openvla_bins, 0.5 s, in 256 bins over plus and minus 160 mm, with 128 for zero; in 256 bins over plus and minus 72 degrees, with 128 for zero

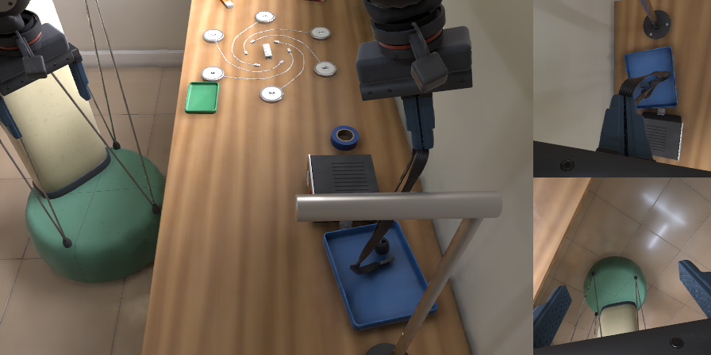R -336 -105 755, 0 65 76, -69 55 -47, 110. L 183 -48 570, 30 74 61, -93 7 37, 0. Camera 792, 0 -65 -76

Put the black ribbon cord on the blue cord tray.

128 128 128 128 128 128 255 159 188 178 116 129 129 0
